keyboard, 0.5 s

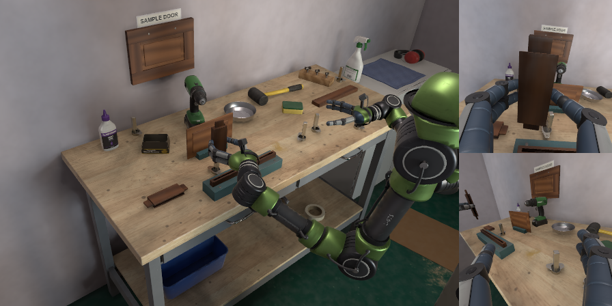R 421 786 1347, -98 10 19, 19 0 98, 126, tips 0 -75 146, 12 74 147, -12 74 147. L 0 741 1060, -62 0 79, 79 -1 62, 43, tips 0 29 144, 12 -31 146, -12 -31 146. Base. Camera 1859, 2 59 81, 100 -4 0

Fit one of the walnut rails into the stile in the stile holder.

L> d1 f42 w1 x15
